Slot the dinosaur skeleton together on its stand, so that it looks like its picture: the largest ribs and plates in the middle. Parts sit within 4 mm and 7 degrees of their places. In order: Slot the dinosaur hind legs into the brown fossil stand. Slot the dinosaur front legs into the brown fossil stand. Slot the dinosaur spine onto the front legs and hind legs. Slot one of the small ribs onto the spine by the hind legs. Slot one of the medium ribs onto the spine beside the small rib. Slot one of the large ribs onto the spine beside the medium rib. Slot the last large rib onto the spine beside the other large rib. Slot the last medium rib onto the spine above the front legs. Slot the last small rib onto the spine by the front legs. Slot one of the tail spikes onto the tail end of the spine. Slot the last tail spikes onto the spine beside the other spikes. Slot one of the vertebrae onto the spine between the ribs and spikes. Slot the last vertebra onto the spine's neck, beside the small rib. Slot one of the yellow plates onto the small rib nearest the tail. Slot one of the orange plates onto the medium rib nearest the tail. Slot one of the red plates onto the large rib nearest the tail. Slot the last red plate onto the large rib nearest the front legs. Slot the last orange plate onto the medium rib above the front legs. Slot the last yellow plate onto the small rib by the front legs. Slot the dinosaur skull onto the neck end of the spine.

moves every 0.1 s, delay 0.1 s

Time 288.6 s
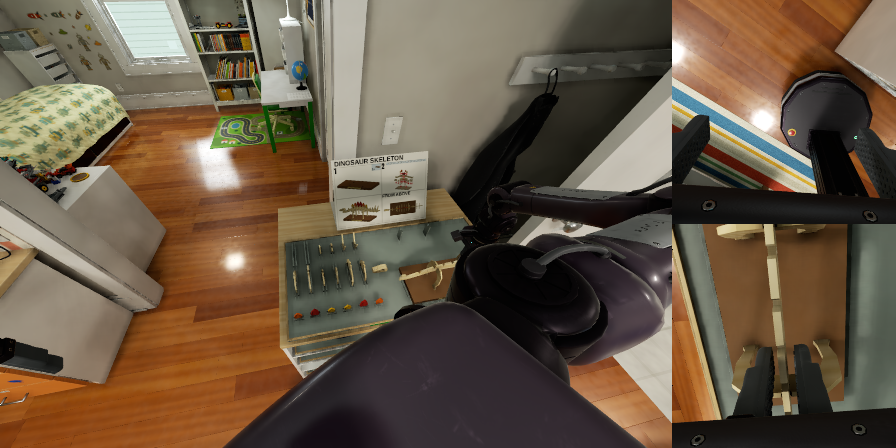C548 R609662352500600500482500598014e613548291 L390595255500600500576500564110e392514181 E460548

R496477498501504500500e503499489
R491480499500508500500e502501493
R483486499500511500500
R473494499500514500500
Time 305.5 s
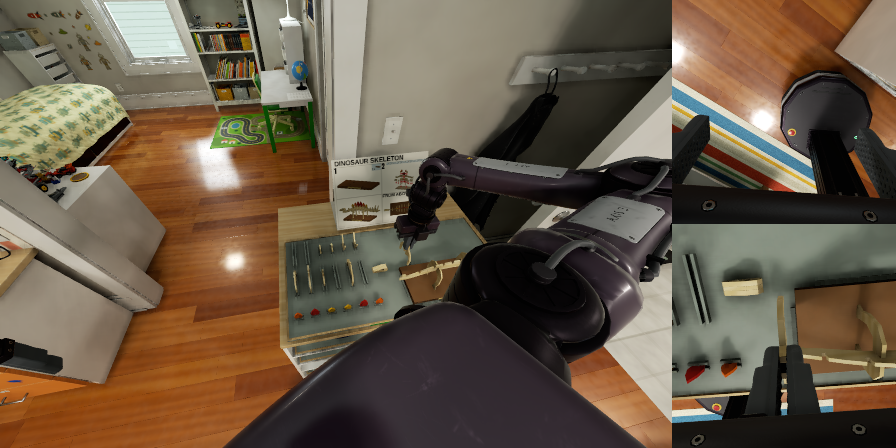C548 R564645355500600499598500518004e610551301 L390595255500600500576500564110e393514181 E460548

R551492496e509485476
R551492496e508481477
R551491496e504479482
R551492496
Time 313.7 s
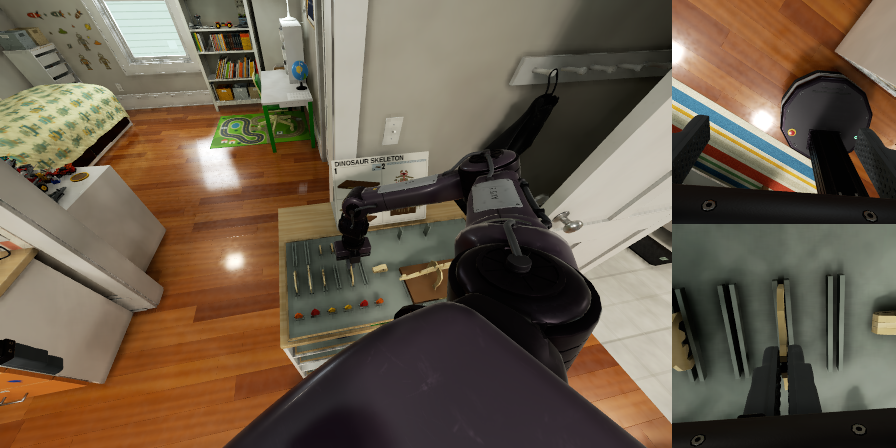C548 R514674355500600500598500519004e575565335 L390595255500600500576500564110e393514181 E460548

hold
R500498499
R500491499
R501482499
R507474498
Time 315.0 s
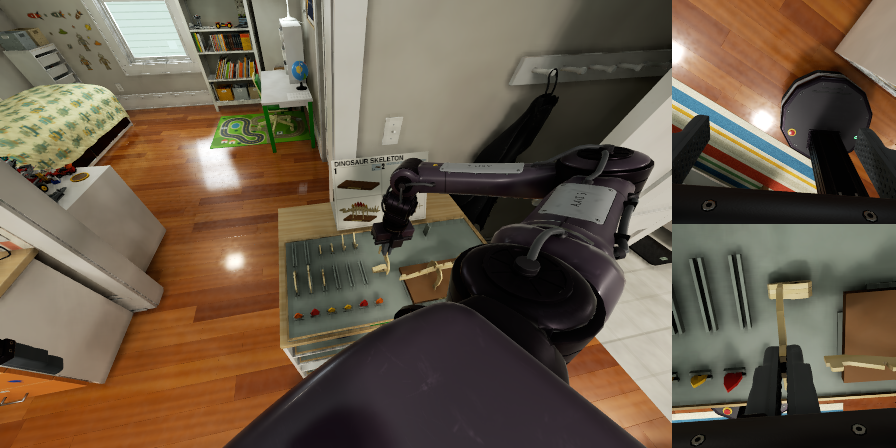C548 R547650353500600500598500519004e602551313 L390595255500600500576500564110e393514181 E460548

R548484497
R548484496
R549485496
R548485497
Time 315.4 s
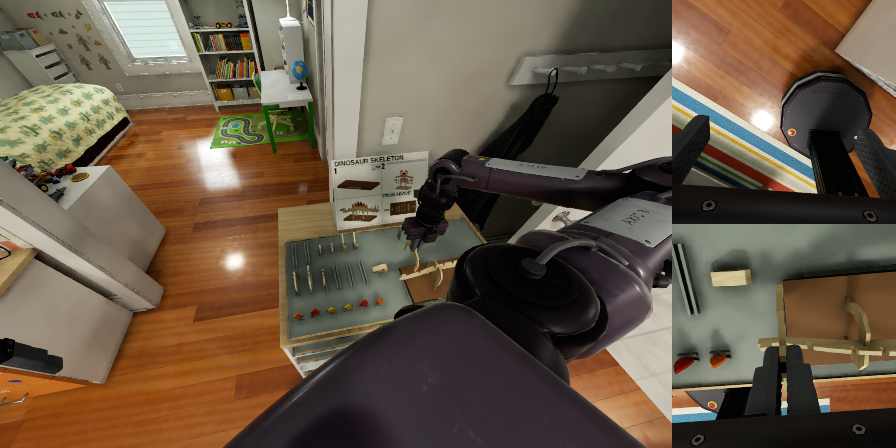C548 R566644353499600500598500519004e609549301 L390595255500600500576500564110e393514181 E460548

R548485497e508481475
R548484497e503476481
R548485497
R546490497
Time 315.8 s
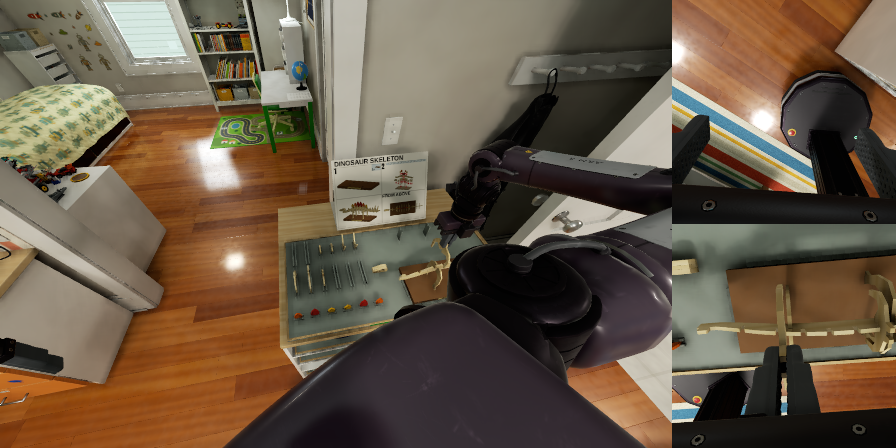C548 R590637352500600500598500519004e613539287 L390595255500600500576500564110e392514182 E460548

R543497497
R533508497
R521518498
R509522499
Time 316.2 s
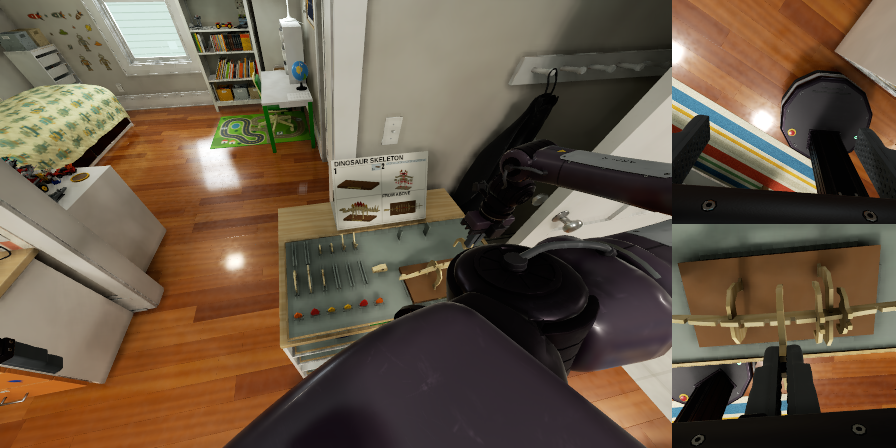C548 R603639352499600500598501519004e614538285 L390595255500600500576500564110e392514182 E460548

R502522499
R500520498
R500516498
R500508498
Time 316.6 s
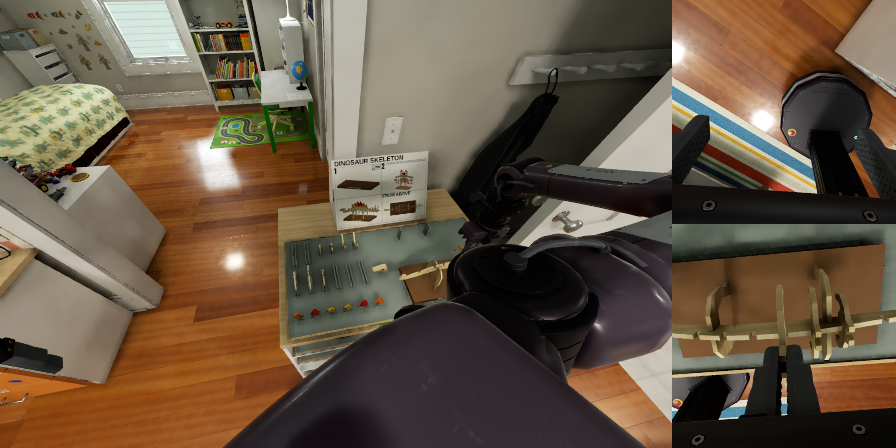C548 R605648351500600500598500518004e613539288 L390595255500600500576500564110e392514181 E460548

hold
hold
hold
R499501499
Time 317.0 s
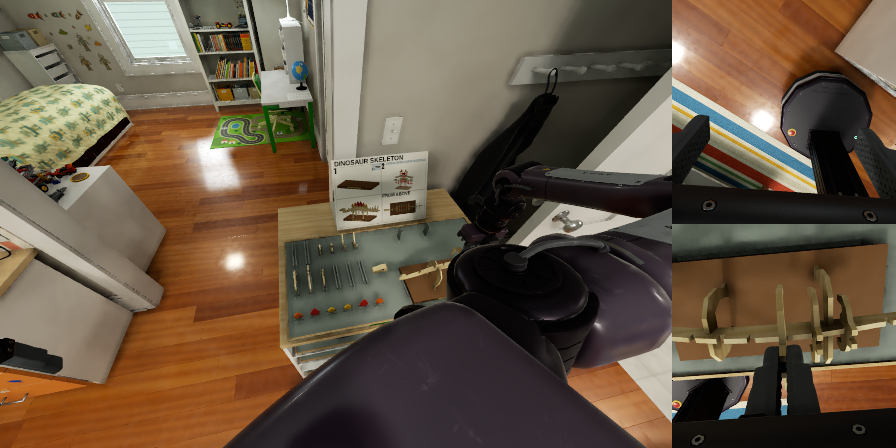C548 R605650351500600500598500519004e613540289 L390595255500600500576500564110e392514182 E460548

R499502499500501500500
R500503499
R500503499
R500503499
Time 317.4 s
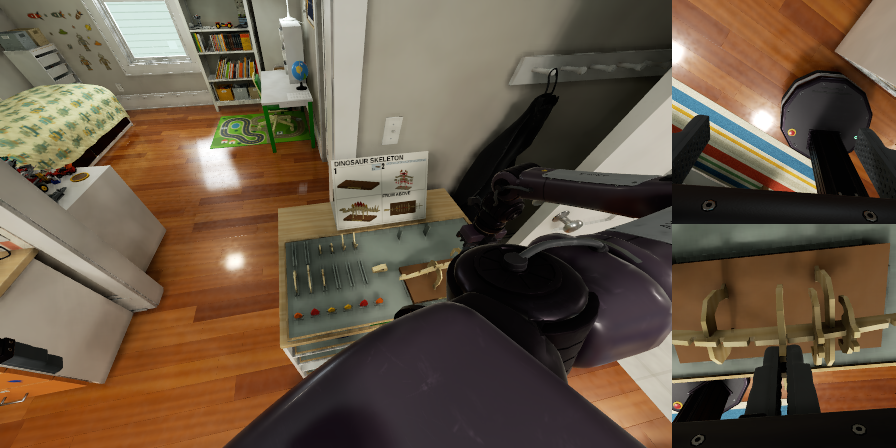C548 R605651351500600500598500518004e613540289 L390595255500600500576500564110e392514182 E460548

R500503499
R499504499
R499505498
R500505498
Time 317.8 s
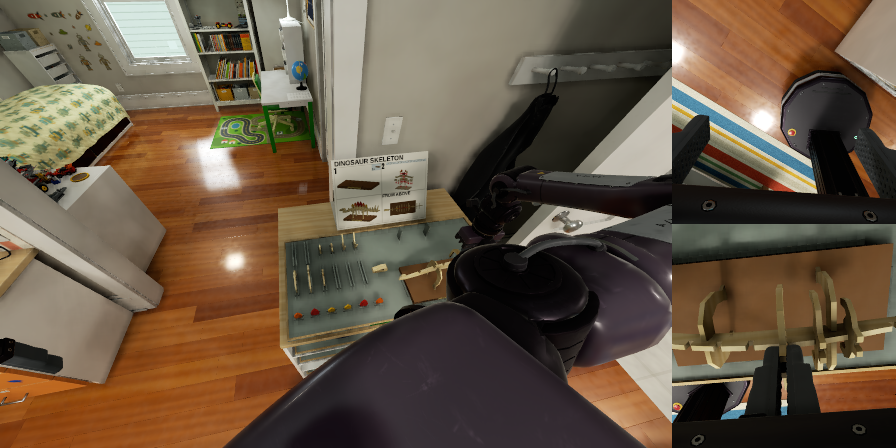C548 R605654352500600500598500518004e613541291 L390595255500600500576500564110e392514182 E460548

R500505499
R500505499
R500505499501500500500
R500503499
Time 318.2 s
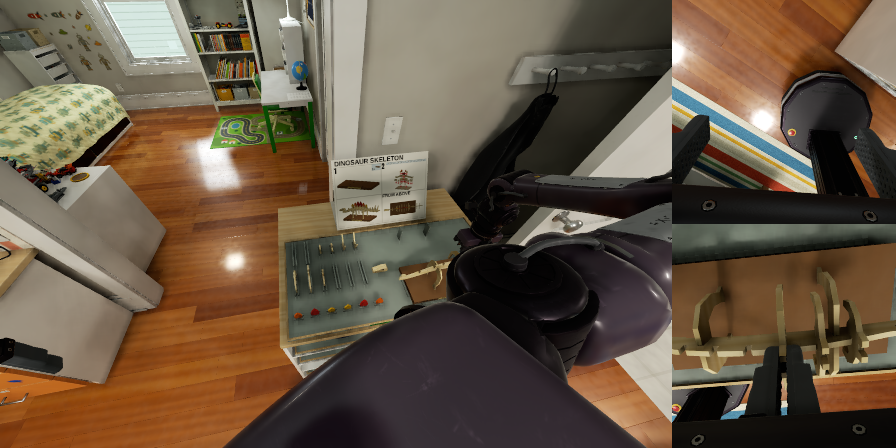C548 R605656352500600500598500518004e612542292 L390595255500600500576500564110e392514182 E460548

R500501498
R500500498
hold
hold
R500499499500500500511
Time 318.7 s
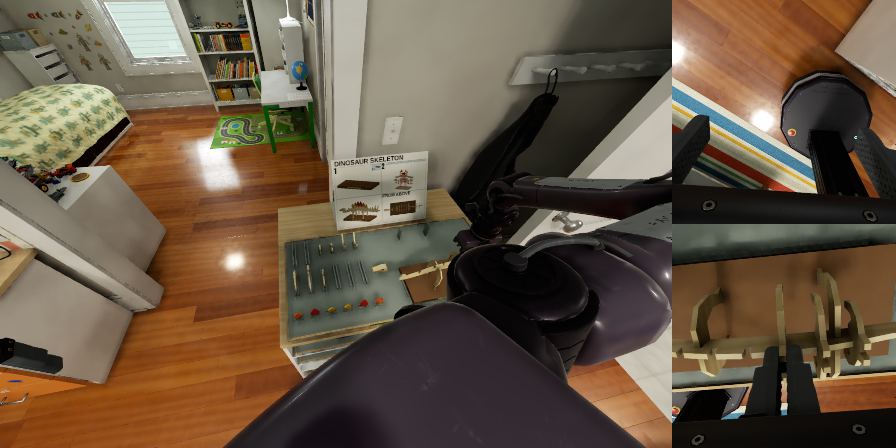C548 R605657352500600501598500518004e612542292 L390595255500600500576500564110e392514182 E460548

hold
hold
hold
hold
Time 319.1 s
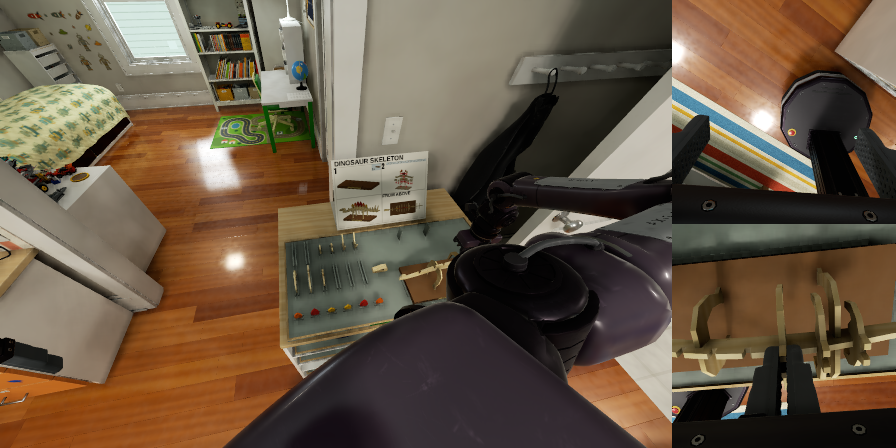C548 R605657352500600500598500518004e612542292 L390595255500600500576500564110e392514182 E460548

hold
R500495498e501503498
R500486498
R496481499500500500505
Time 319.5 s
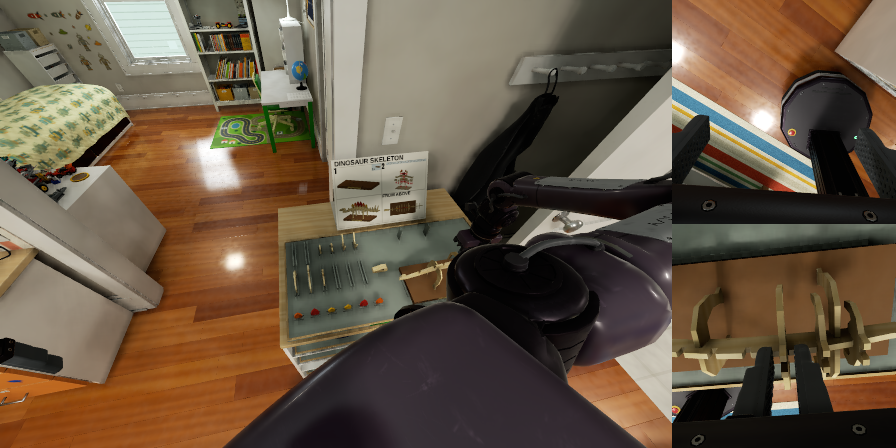C548 R605655351500600500598500518015e613542290 L390595255500600500576500564110e392514181 E460548

R490482498
R478488498
R463496498
R453501498
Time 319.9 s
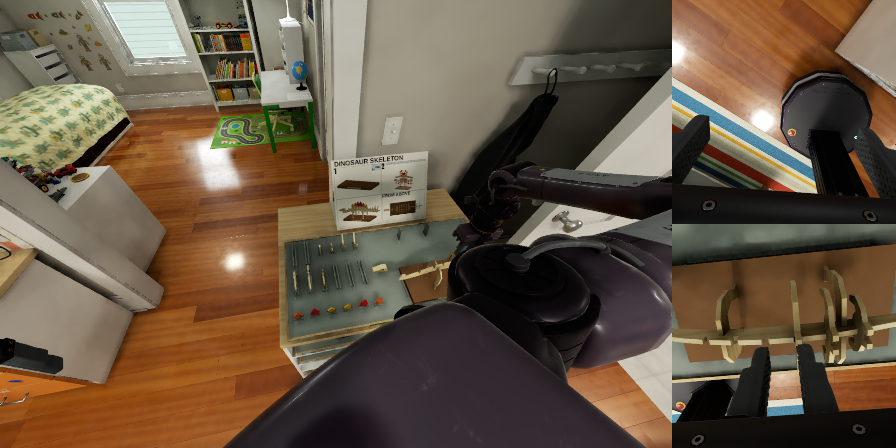C548 R598649352500600500598500518020e613541290 L390595255500600500576500564110e392514182 E460548

R449504498
R449505498
R448505497
R448504497
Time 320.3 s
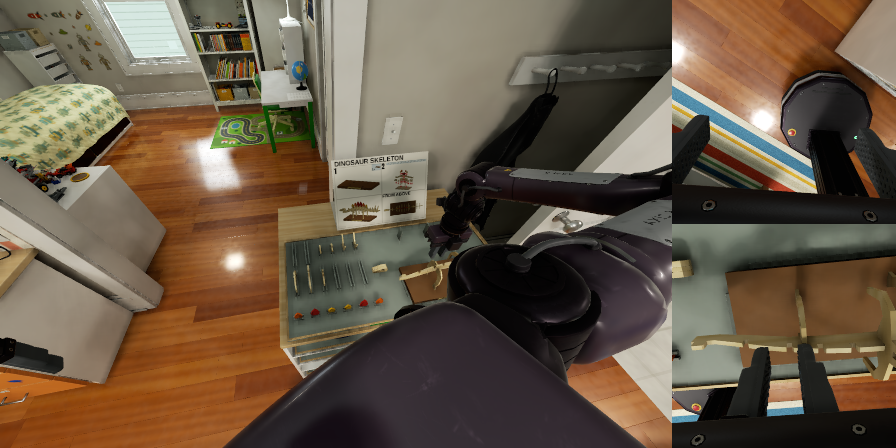C548 R576651351500600500598500518020e610545298 L390595255500600500576500564110e392514182 E460548

R448504497
R448504497
R449504497
R448505497
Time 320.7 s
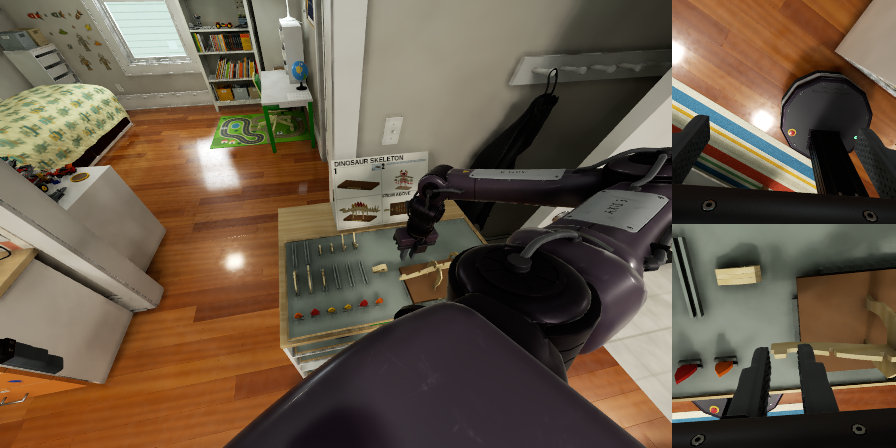C548 R553654350500600500598500518020e603550312 L390595255500600500576500564110e393514182 E460548

R448505498
R449504498
R449504497
R448504497e461514531
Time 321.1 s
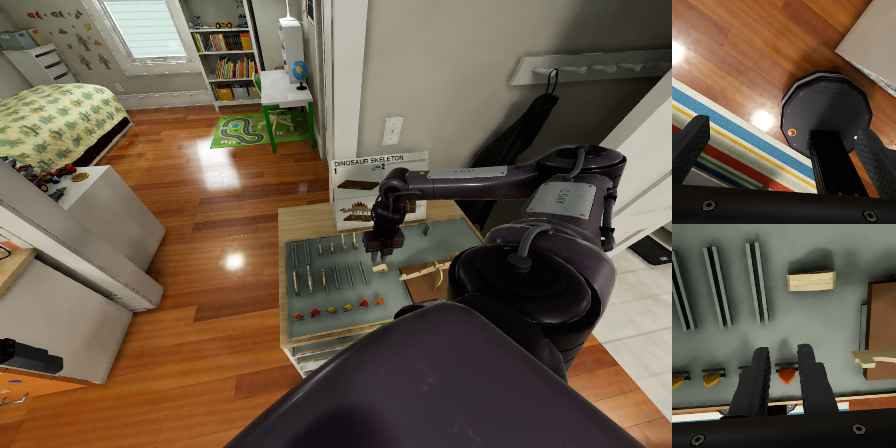C548 R533656349500600500598500518020e594555322 L390595255500600500576500564110e393514181 E460548

R449505497e458511529
R449504498
R449505498
R449505498
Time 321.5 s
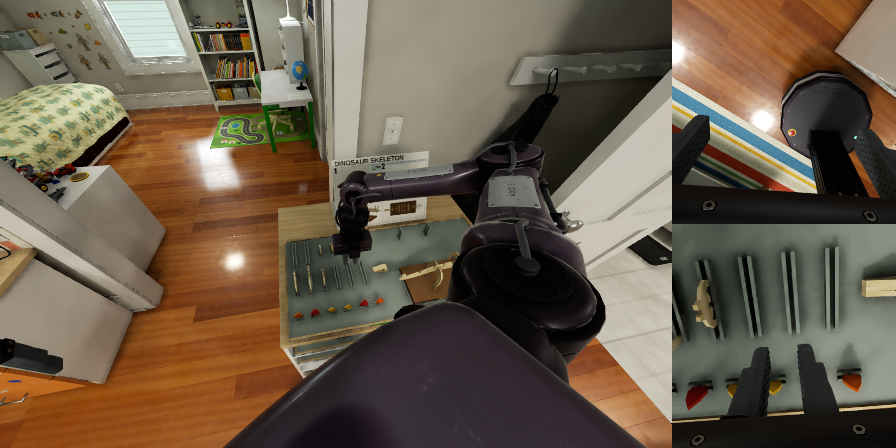C548 R510658349500600500598500518020e577561335 L390595255500600500576500564110e393514181 E460548

R449504497
R451505497
R456508498500499500500
R467511498
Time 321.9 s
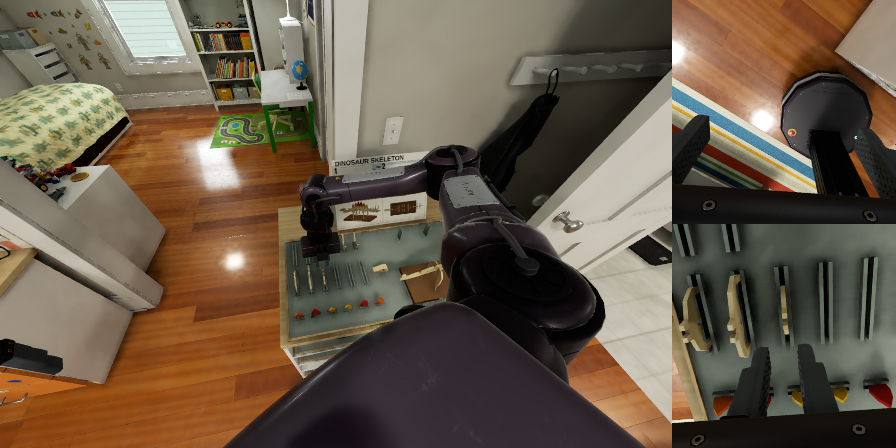C548 R485661348500600500598500518020e552567341 L390595255500600500576500564110e393514181 E460548

R482513498
R494511499
hold
hold
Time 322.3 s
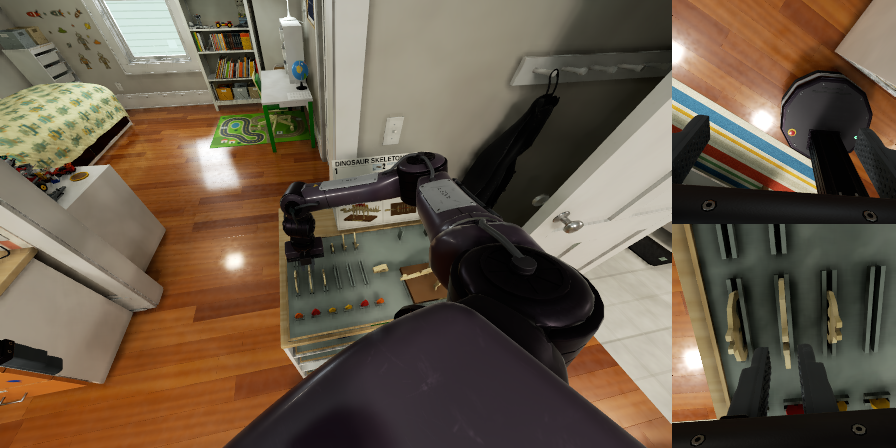C548 R478666347501600500598499518020e546570341 L390595255500600500576500564110e394514181 E460548

hold
hold
hold
hold
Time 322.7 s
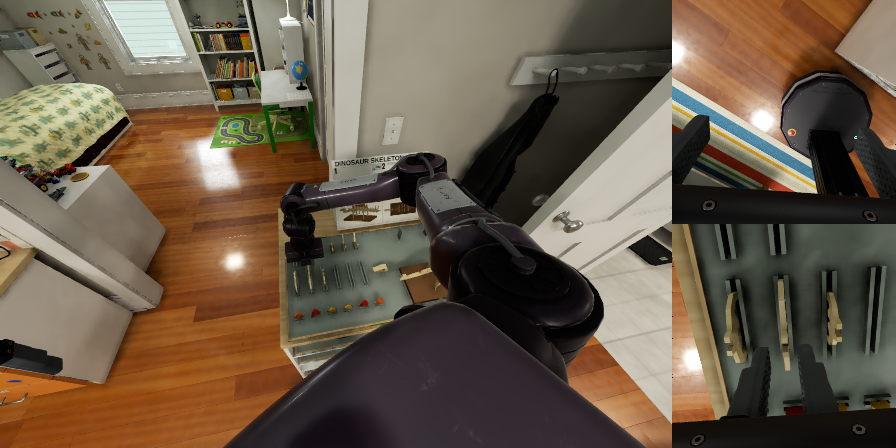C548 R478666348500600500598500518020e546570341 L390595255500600500576500564110e393514181 E460548

hold
R502499500
hold
hold
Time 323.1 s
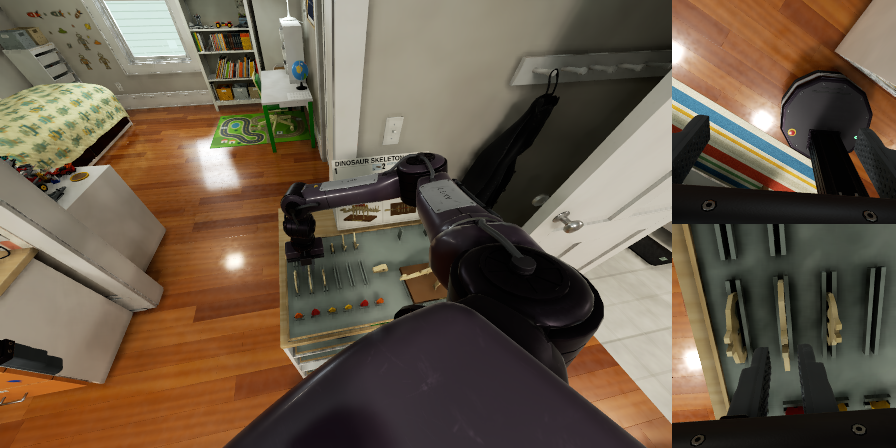C548 R478666348500600500598500518020e546570341 L390595255500600500576500564110e393514181 E460548

hold
R501508499e496500500
R501515498500501501500
R501517498
R501515499
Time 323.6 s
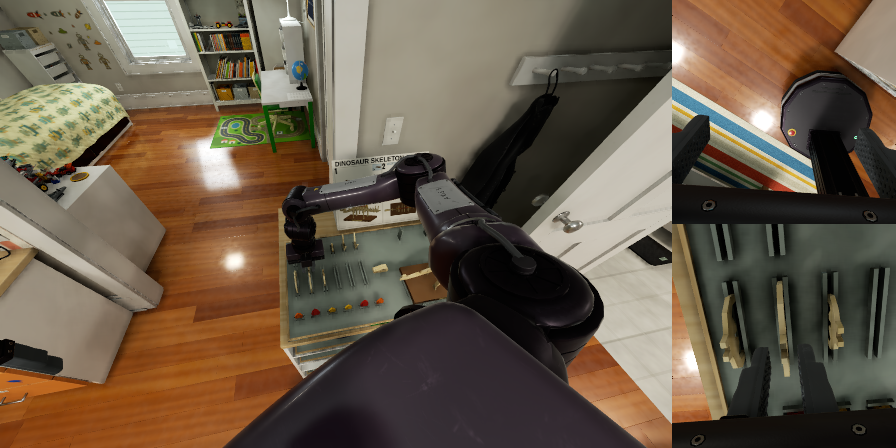C548 R478671347500600500598500518020e546571341 L390595255500600500576500564110e393514181 E460548

R501509499
hold
hold
R501499500501500500480
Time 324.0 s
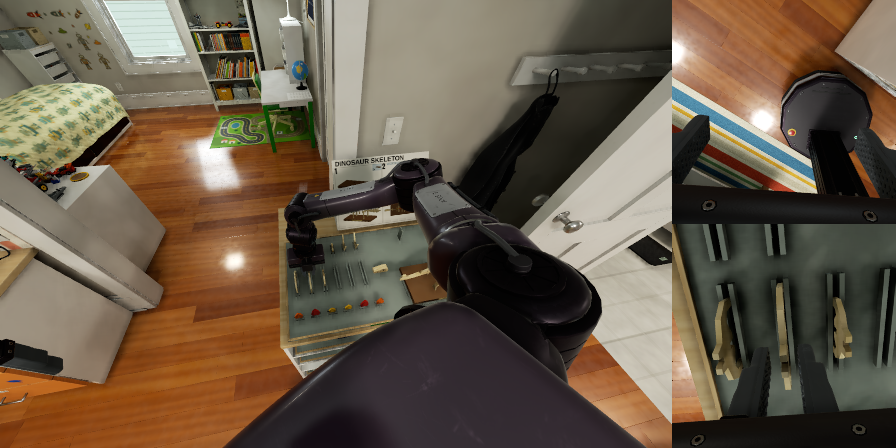C548 R478674347500600500598501518020e545573341 L390595255500600500576500564110e393514181 E460548

hold
hold
hold
hold
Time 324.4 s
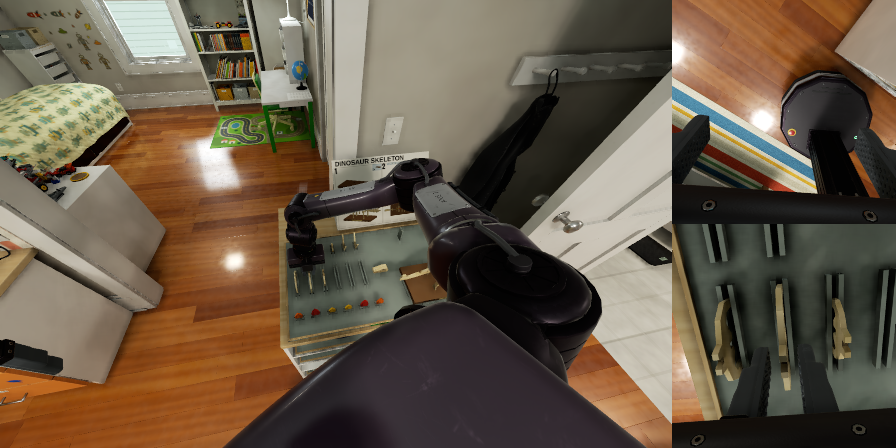C548 R478674348500600501598500518014e545573341 L390595255500600500576500564110e393514181 E460548

hold
R501498499
R501490499
R502481499
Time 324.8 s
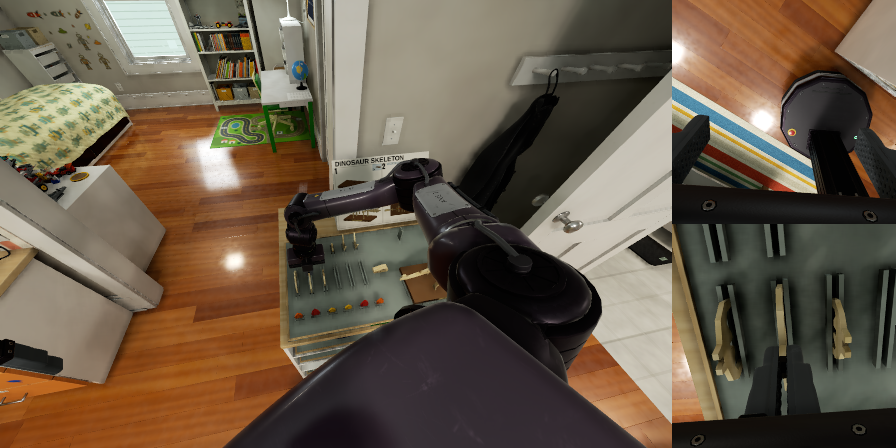C548 R478674347500600501598500518004e545572341 L390595255500600500576500564110e393514181 E460548

R507472499
R515466499
R529467500
R541472500
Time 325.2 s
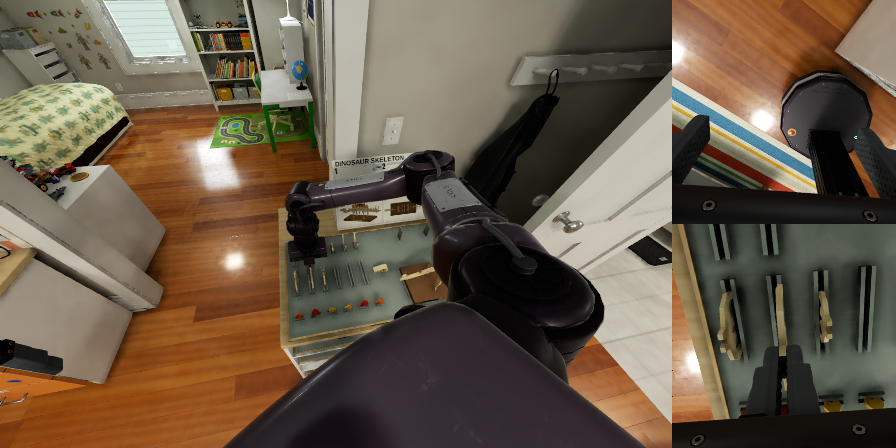C548 R481663347499600501598500518004e551568341 L390595255500600500576500564110e393514181 E460548

R548480500499500500500
R551486500e543485488
R552490500
R551491500
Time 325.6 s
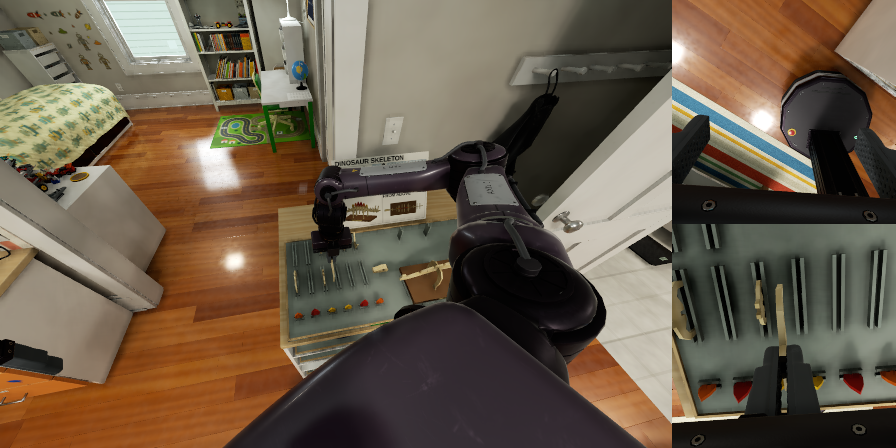C548 R503652348499600500598501518004e576559335 L390595255500600500576500564110e393514181 E460548

R551492499
R551492499
R552491500
R552491500
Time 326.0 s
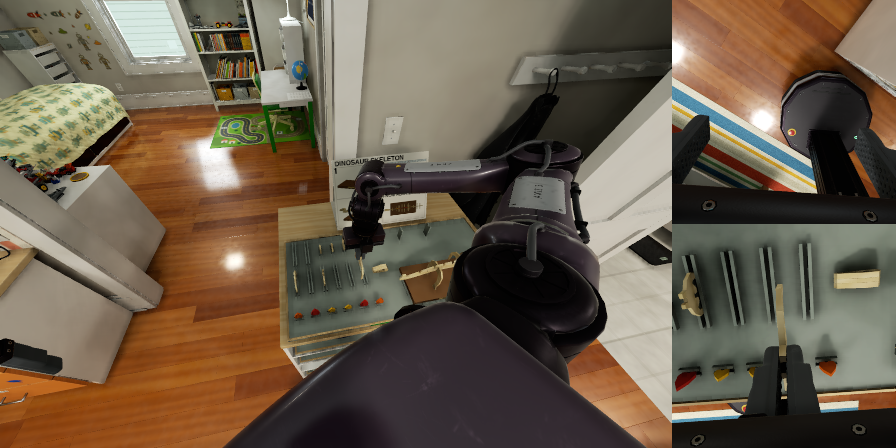C548 R526649348499600500598501518004e594554323 L390595255500600500576500564110e393514181 E460548

R552492499
R551492499
R551492500
R551491500
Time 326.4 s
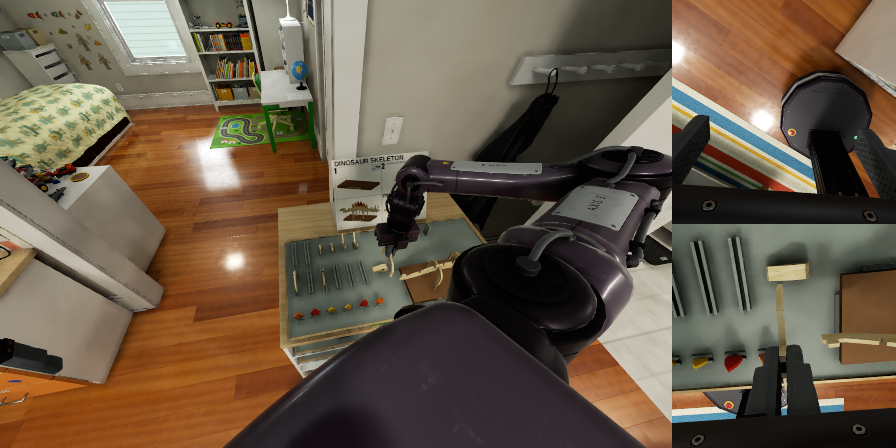C548 R546646349499600500598501518004e604550311 L390594255500600500576500564110e393514181 E460548

R551491500500500499500e517493467
R551492500
R551492500
R552492499
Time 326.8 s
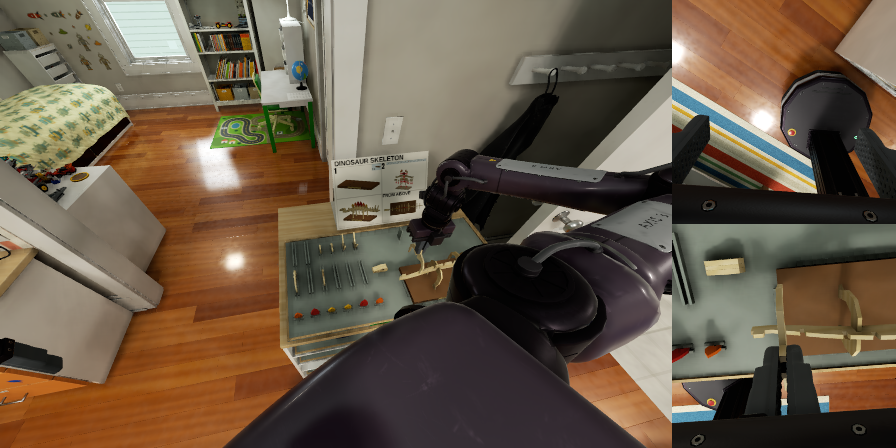C548 R571642350500600500598500518004e613545293 L390594255500600500576500564110e393514182 E460548

R551492499e504484480
R548493499
R538499500
R526506499
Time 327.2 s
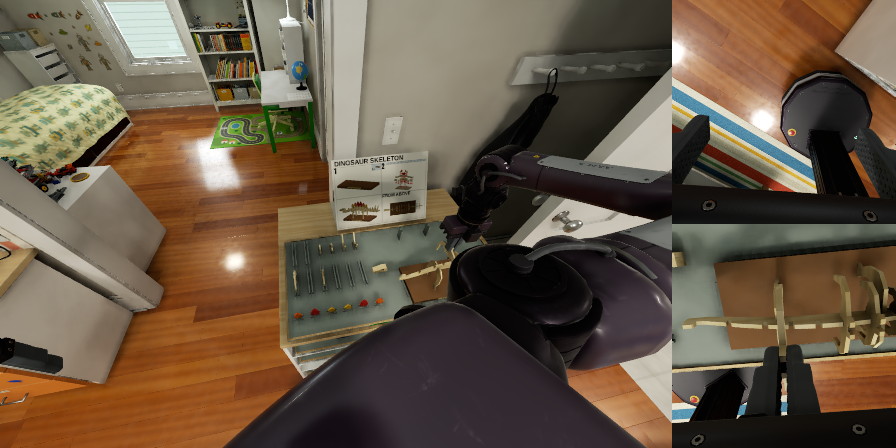C548 R591640350500600500598500518004e614540286 L390595255500600500576500564110e392514182 E460548

R513514499
R504520499
R500520499
R499516498
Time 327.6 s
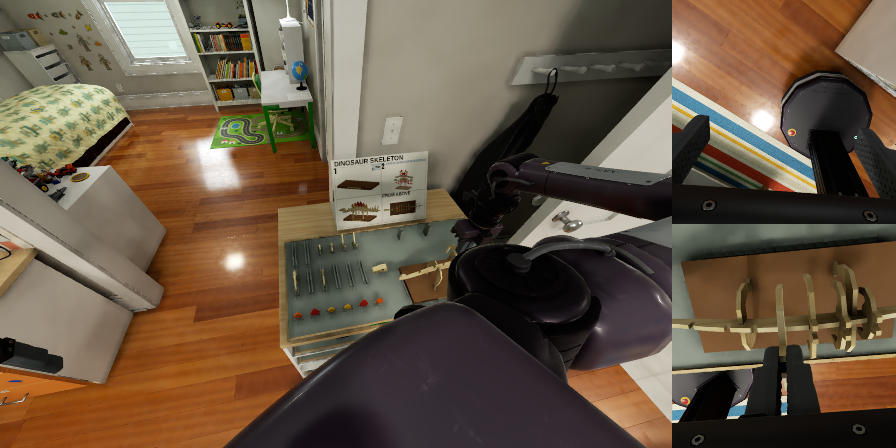C548 R598647350500600500598500518004e613541288 L390595255500600500576500564110e392514182 E460548

R500509498
hold
hold
hold
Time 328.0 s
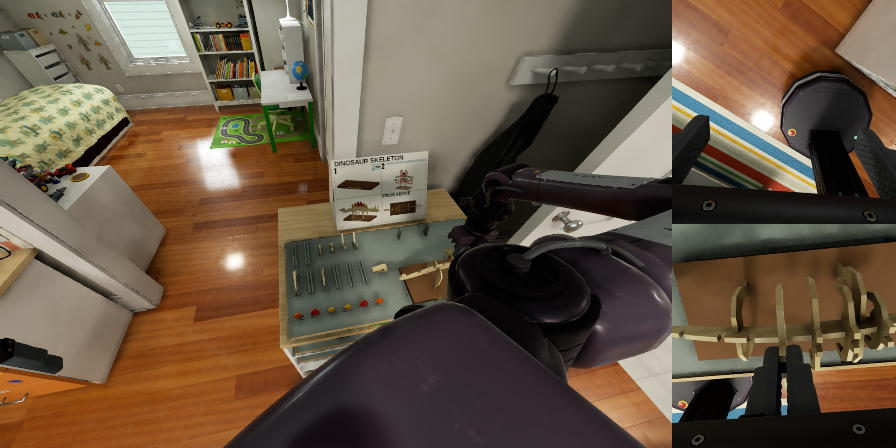C548 R598650350500600500598500518004e613541289 L390595255500600500576500564110e392514182 E460548

hold
hold
R499499499
R499499498
R499499498
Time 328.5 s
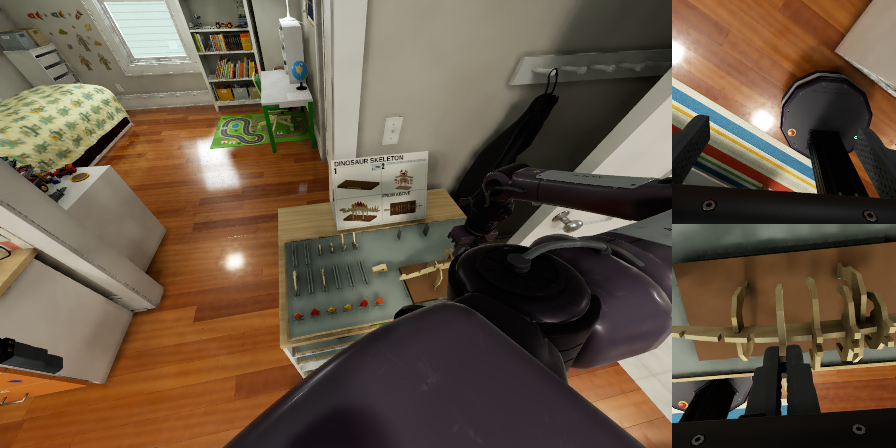C548 R598650350500600500598500518004e613541289 L390595255500600500576500564110e392514182 E460548

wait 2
R500500499
R500501499
R500502499
R500503498
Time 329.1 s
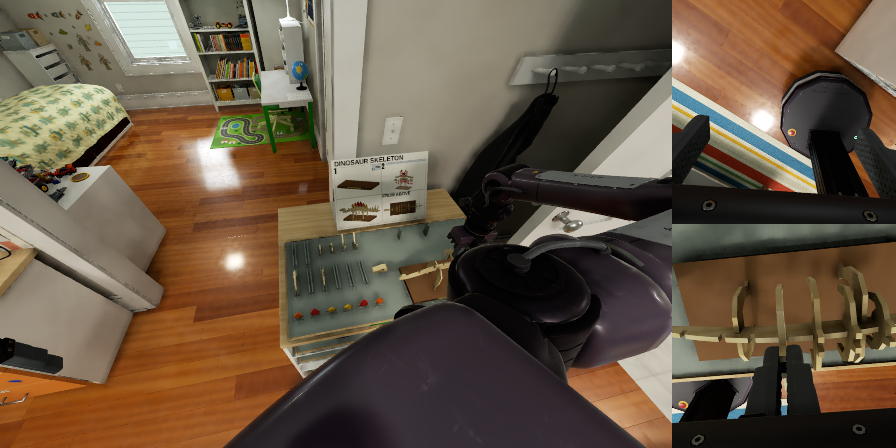C548 R598651350500600500598500518004e613541289 L390595255500600500576500564110e392514182 E460548

R500503498
R500503498
R500504499
R500505499
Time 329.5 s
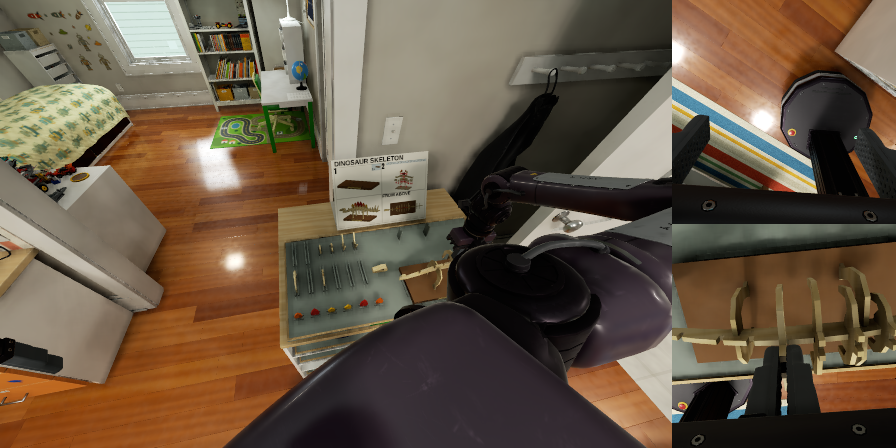C548 R598653350500600500598500518004e613542290 L390595255500600500576500564110e392514182 E460548

R499505499
R500505498
R500505498
R500505499
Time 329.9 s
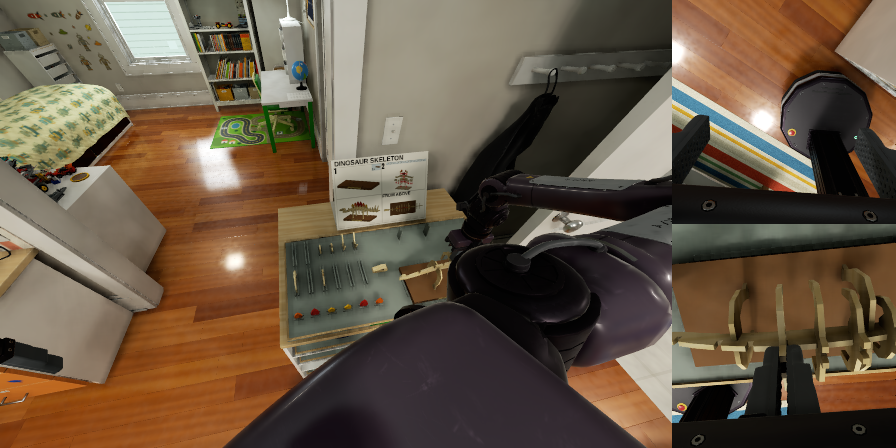C548 R598656350500600500598500518004e613542291 L390595255500600500576500564110e392514182 E460548

R500503499
R500501498
R500500498
hold
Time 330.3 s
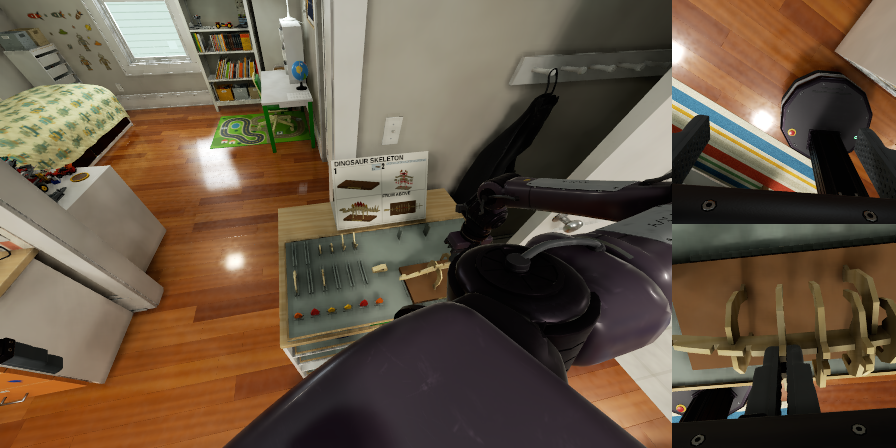C548 R598657350500600500598500518004e613543292 L390595255500600500576500564110e392514182 E460548

hold
R500499499500500500511
hold
hold
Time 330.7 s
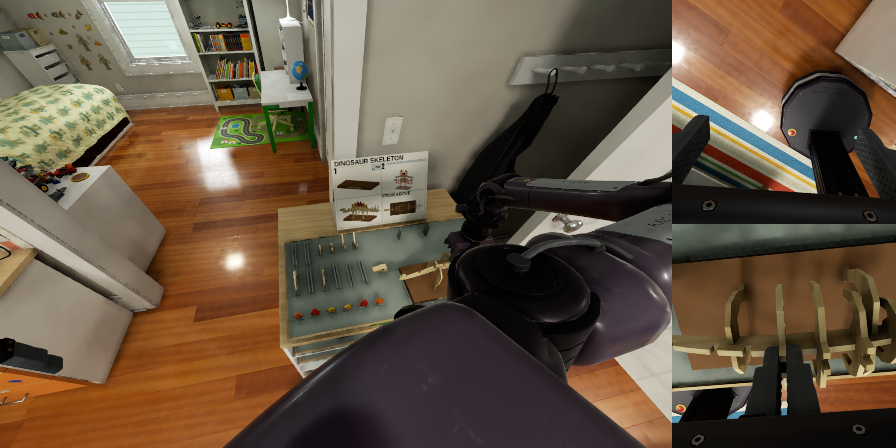C548 R598657350500600500598500518004e612543292 L390595255500600500576500564110e392514182 E460548

hold
hold
hold
R500494498
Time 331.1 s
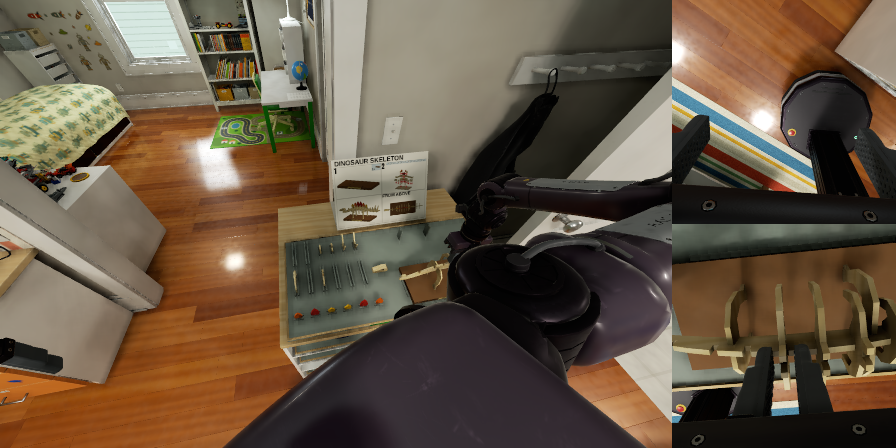C548 R598657350500600500598500518015e612543292 L390595255500600500576500564110e392514182 E460548

R500485498
R496481498501500500505
R489482498e502501493
R476488498
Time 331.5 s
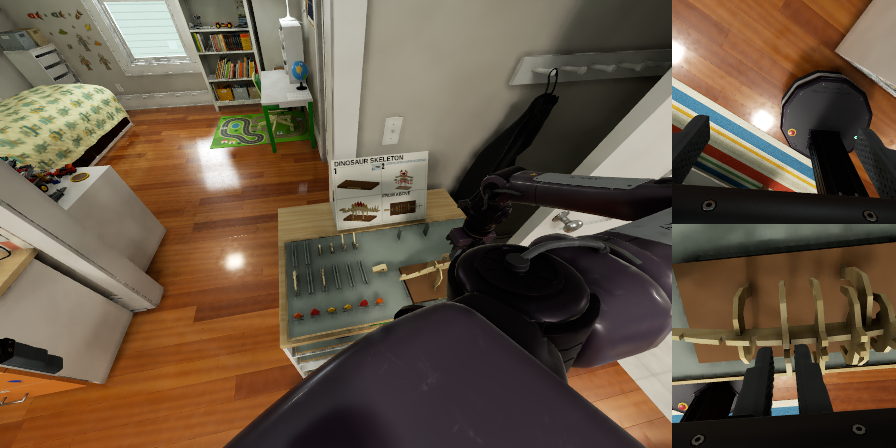C548 R596650350500600501598500518015e613541288 L390595255500600500576500564110e392514182 E460548

R461497498
R452503498
R447505498
R446505497
